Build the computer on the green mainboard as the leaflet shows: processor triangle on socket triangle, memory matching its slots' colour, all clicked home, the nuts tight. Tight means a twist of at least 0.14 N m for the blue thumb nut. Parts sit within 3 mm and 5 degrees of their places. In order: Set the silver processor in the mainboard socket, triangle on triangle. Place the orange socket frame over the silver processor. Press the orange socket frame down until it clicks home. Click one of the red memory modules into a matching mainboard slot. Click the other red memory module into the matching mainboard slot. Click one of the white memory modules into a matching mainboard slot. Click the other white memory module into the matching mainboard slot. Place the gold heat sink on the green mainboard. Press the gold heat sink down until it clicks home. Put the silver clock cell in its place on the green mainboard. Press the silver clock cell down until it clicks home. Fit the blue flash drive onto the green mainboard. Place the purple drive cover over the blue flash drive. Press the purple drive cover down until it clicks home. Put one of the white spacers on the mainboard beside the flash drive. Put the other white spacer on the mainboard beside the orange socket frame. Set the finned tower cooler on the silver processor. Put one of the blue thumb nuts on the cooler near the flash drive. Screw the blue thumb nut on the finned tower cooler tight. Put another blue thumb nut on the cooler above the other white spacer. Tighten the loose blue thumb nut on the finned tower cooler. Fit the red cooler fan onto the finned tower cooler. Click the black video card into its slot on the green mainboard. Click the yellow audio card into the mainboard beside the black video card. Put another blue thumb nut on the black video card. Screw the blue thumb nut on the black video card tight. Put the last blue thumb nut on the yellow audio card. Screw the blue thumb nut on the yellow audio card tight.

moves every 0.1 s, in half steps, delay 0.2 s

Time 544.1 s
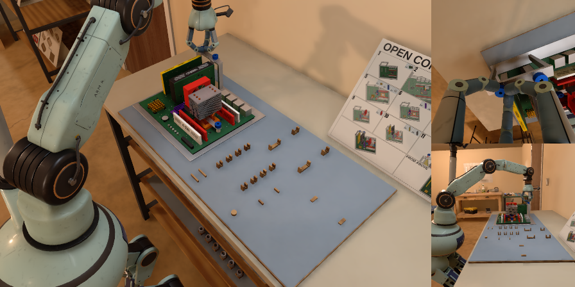C546 R486651511500600500477500403011t500485633i507507631m494514631e447579434

hold
hold
R492502506500496500500t500505497i499499499m501493498
R488502508500490500500t500502499i500501500m500497499
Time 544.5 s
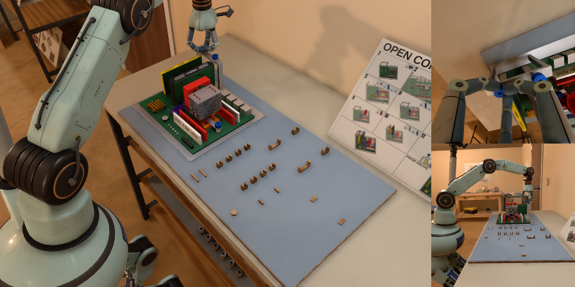C546 R486651510500600500477500403009t500485633i506504630m493513632e447579434

R487502509500472500500t500499500i501502501m499500500
R488502506500452500500t500496500i503502501m497501500
R491502505500426500500t500494500i504503500m494501500
R495502503500402500500t500493500i508504501m491501501
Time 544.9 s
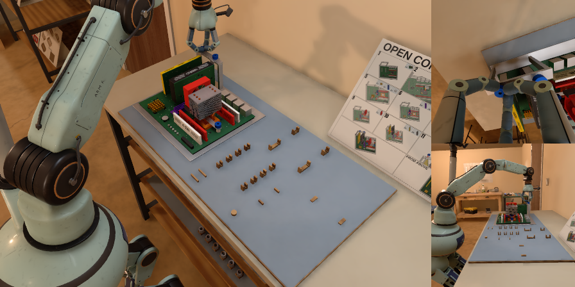C546 R485651511500600500496500400014t500483633i509507631m493515632e446579434

R496502502500392500500t500497500i509504501m491498501
R498502501500390500500t500500499i509503502m494496501
R500500500500390500500i503501501
R502500499499390498500t500501500
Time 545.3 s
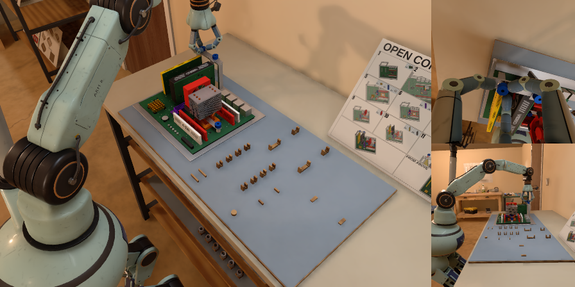C546 R484652512500600500559500419026t500478633i517510632m484514632e446579434

R500500500499394498500m500499500
R500500500500392500500i499499500
R500500500500394500500
R500500500500400500500
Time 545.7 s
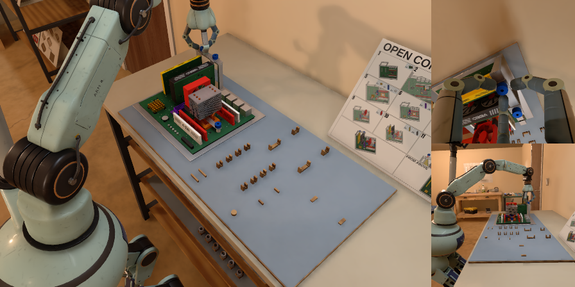C546 R484652512500600500600500499026t500479633i519511632m482511633e446579434

R500500500500436500500
hold
hold
R500500500500500500500
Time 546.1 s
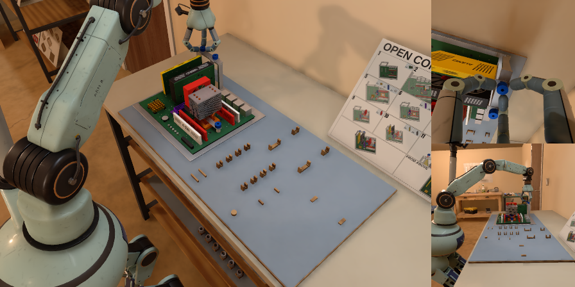C546 R484652512500600500589500546026t500479633i518510632m482511633e446579434

hold
R500500500500502500500t500505500i496498500m504497500
R500500500500506500500
R500500500500516500500t500505500i496498500m504497500
R500500500500544500500t500499500i496498500m504498500
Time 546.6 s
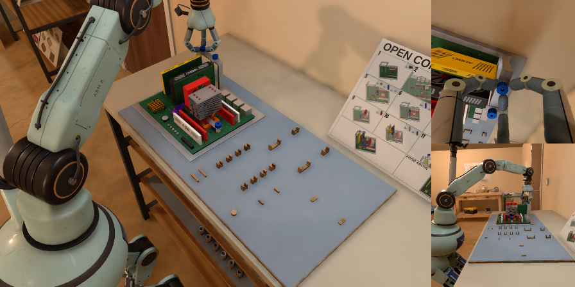C546 R484652511500600500590500543019t500483633i515509632m485509633e446579434

R501500502500574500500t500502497i496498497m504498497
R501500502500590500500t500508494i490495492m510494492
R500500500500594500500t500513491i485492487m515491486
R500498500501596502500t500513492i485492488m516489486
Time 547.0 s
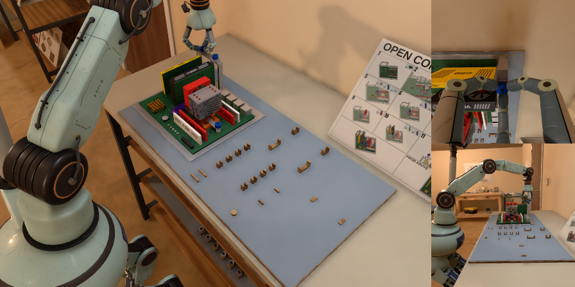C546 R484652512500600500600500496015t500483632i513507631m488508632e446579434

R500498500501600502500t500511493i487494491m512488488
R501498502500600500500t500512492i485495490m512485487
R501498502500596500500t500513491i483497489m511482486
R498498501500570500500t500511493i485500491m509481488
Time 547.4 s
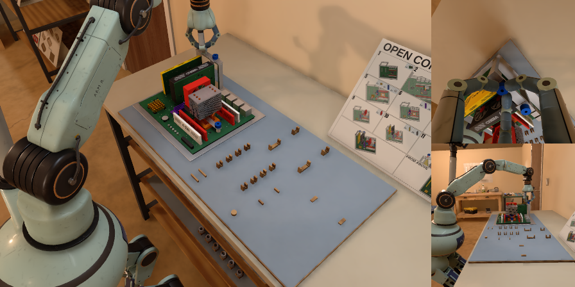C546 R485652512500600500564500423014t500484631i513501630m492514631e446579434

R497498499500546500500t500511493i484501491m508479487
R497498499500536500500t500512492i483502490m508477486
R497498499500534500500i483504491m507476486
R496498500500532500500i484506491m506475486
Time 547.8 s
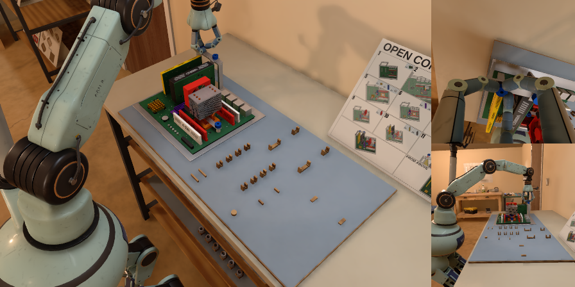C546 R485652512500600500536500407014t500484631i512499630m493515631e446579434

R496498500500532500500t500511492i485508492m504475486
R495498498500534500500t500510493i486510494m503475488
R493496499500534500500t500509494i488511496m502476490
R493496499500532500500t500508495i489512496m501477491
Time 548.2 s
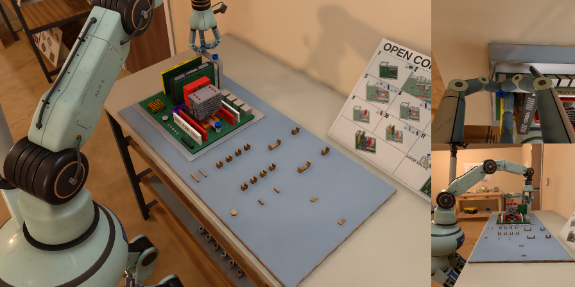C546 R485652512500600500511500401012t500486631i511498629m494515630e446579434

R491496500500532500500t500510495i487511496m503477491
R491496500500534500500t500509495i489511497m502478492
R491496500500532500500t500507496i490511498m501478493
R491496500500520500500t500505497i493511499m499481495
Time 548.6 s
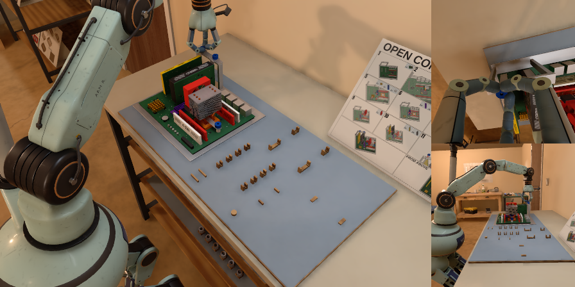C546 R486652512500600500486500401010t500487631i510497629m496516630e446579434

Rt500503498i496511500m497483497
Rt500502499i498511501m495485498
Rt500501500i499511502m494487500
R497500499i500511502m494488500
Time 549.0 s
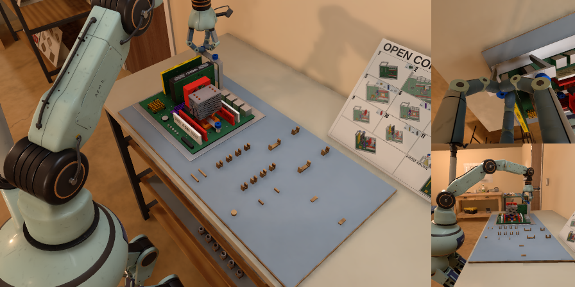C546 R486652511500600500477500403010t500487631i510497629m496516630e446579434

R498500501
Ri500500499m496491500
Ri500499500
Rm497493500
R494500505500496500500t500501499i501500501m496494500
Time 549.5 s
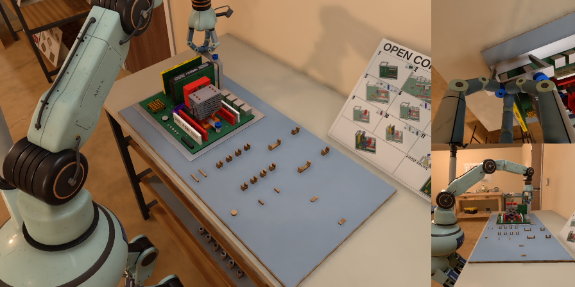C546 R486652511500600500477500403011t500485633i510506631m495514631e446579434

R489500505500490500500t500498499i505502501m492496500
R489500505500478500500t500495500i508504502m489498502
R491502505500460500500t500495500i507504501m488498502
R497504504500432500500m490497501
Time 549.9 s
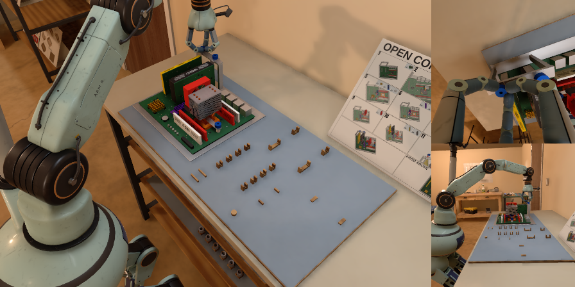C546 R484652511500600500489500401020t500481632i515509632m488513632e446579434

R501504502500406500500m495498500
R502500499500394500500m498498500
R499500498499390498500m500499500
R500500500499392498500
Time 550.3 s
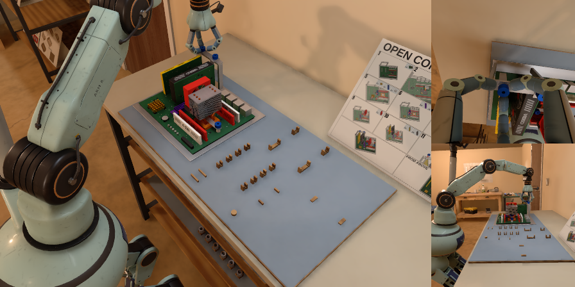C546 R484652512500600500557500418026t500479633i518510632m481511633e446579434

R500500500500400500500
R500500500500420500500
R500500500500450500500
R500500500500474500500
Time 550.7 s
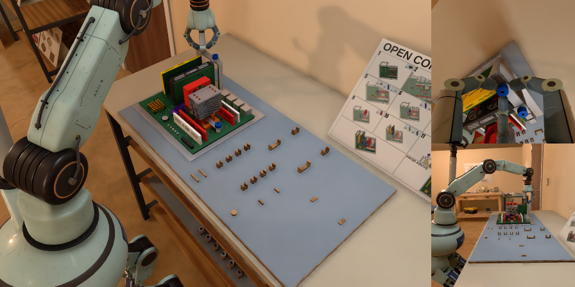C546 R484652512500600500596500471026t500479633i518510632m482510633e446579434

hold
hold
Rt500504500i497498500m503498500
Rt500505500i496497500m504498500
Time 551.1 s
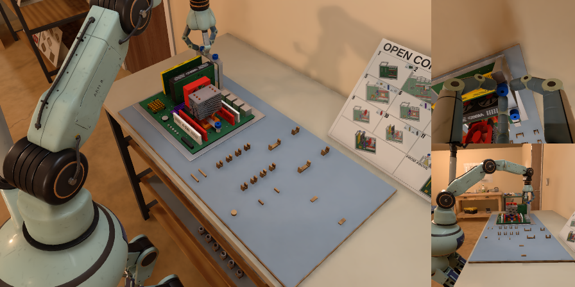C546 R484652512500600500598500478026t500479633i518510632m482510633e446579434

Rt500505500m504498500
Rt500504500i496498500m504498500
Rt500499500i498499500m501500500
Rt500504497i493496496m507496495
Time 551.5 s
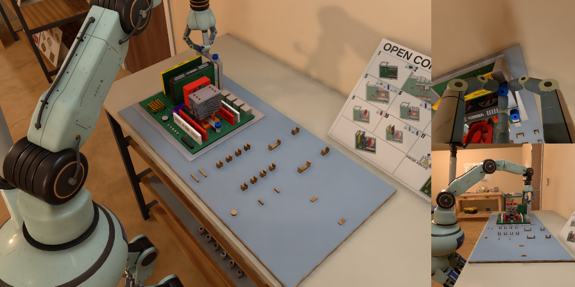C546 R484652512500600500597500478016t500484633i514508633m485509633e446579434

Rt500510492i486492488m515491488
Rt500512492i486492488m515491488
hold
Rt500510493
Rm514491489
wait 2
R500498500500512500500
R500498500500528500500
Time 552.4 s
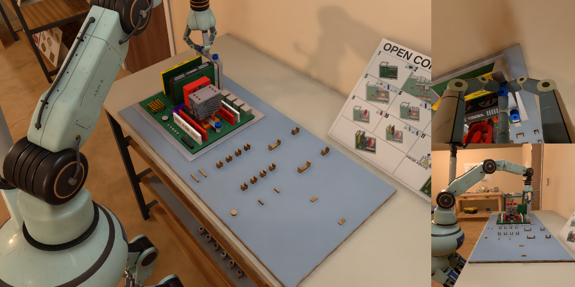C546 R484652512500600500597500478014t500484632i512507632m487508632e446579434

R500498500500536500500t500511492i486492488m514490488
R501498502500536500500t500513491i483491486m515488486
R501498502500536500500t500514490i481491484m516486484
R501498502500538500500t500515489i480491483m517484483
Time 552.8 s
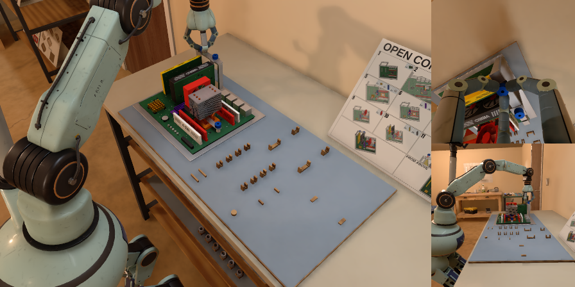C546 R484652511500600500590500456014t500484632i513505632m488510632e446579434

R501498502500530500500i479492483
R500498500500520500500
R500498500500514500500m516482483
R500498500500512500500
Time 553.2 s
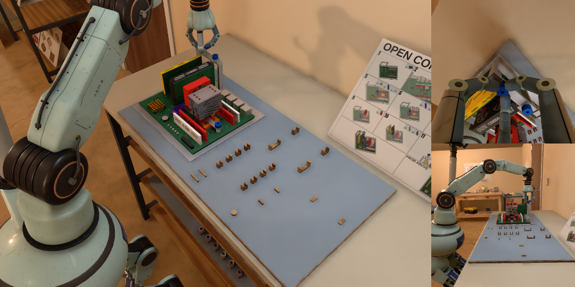C546 R484652512500600500578500437014t500484632i514504632m489511632e446579434

R500498500500512500500i478495483m515481483
R500498500501512502500
R500498500501514502500
R500500500500500500500i477496483m514480483
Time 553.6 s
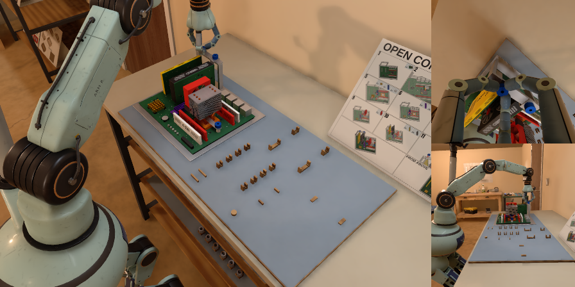C546 R484652511500600500573500432014t500484632i514503632m489511632e446579434

hold
Ri477497483m514479482
hold
hold
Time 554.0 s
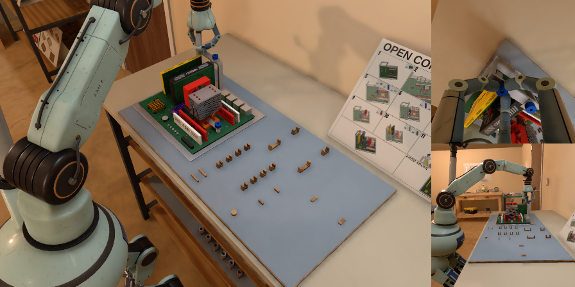C546 R484652512500600500573500431014t500484632i514503632m489511632e446579434

Rt500514490i479496484m515481483
Rt500507496i490498494m506490494
Rt500499500i501500500m500500501
Rt500497500i502501500m498501500
Rt500495500i504503500m496502500
R500500500
Ri503503500m497501500
Ri502503500m497499500
Ri501504500
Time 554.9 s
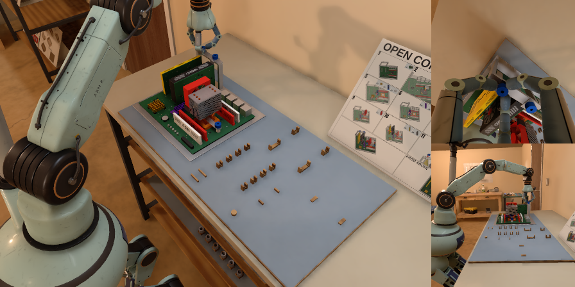C546 R484652511500600500572500431022t500480632i517505632m485513632e446579434

Ri500504501
Rm499499501
hold
Rm499499500
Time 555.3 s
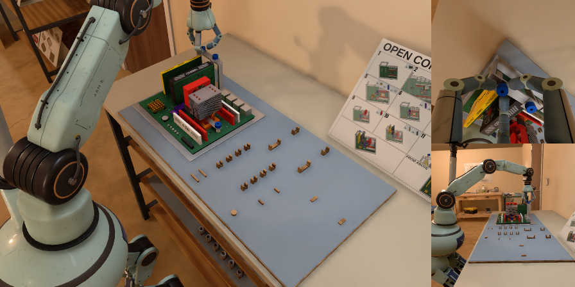C546 R484652511500600500572500431026t500479632i518510632m482511633e446579434

Rt500498500i502502500m497500500
R500482500t500488502i510506501m489506501
R500456500
R497436495
R494428488m497502500
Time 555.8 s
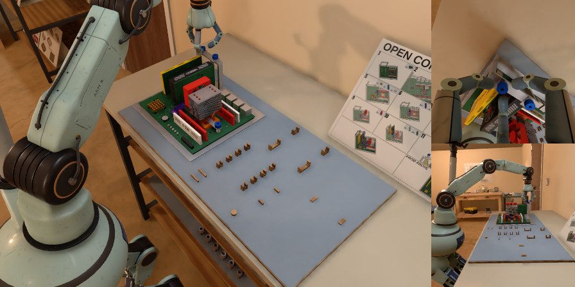C546 R484648512500600500572500431043t500470634i525514633m475515634e446578434

R486432473
R480444461
R481466463
R487488475
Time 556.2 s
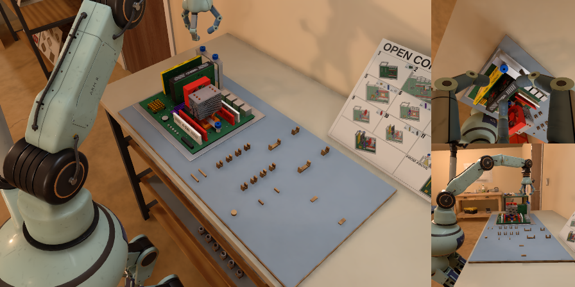C546 R482634506500600500572500431049t500467634i528516634m472517634e443570428

R494502488
hold
hold
hold
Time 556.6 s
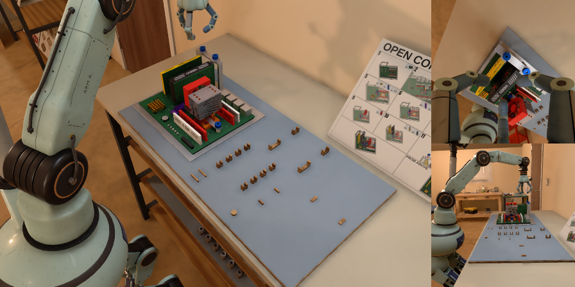C546 R480632503500600500572500431049t500467634i528516634m472517634e442566424

hold
hold
hold
hold
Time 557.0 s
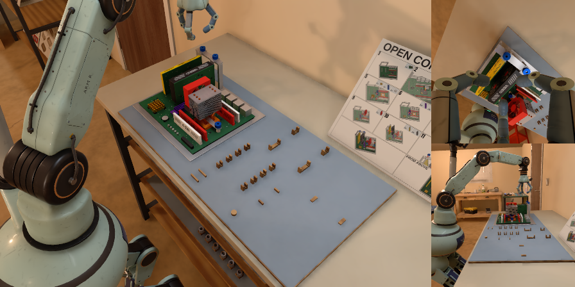C546 R480632503500600500572500431049t500467634i528516634m472517634e442566424

hold
hold
hold
hold
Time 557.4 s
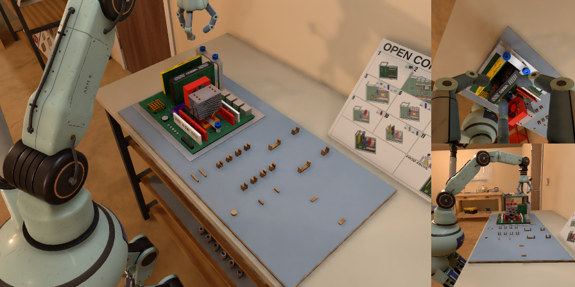C546 R480632503500600500572500431049t500467634i528516634m472517634e442566424

done
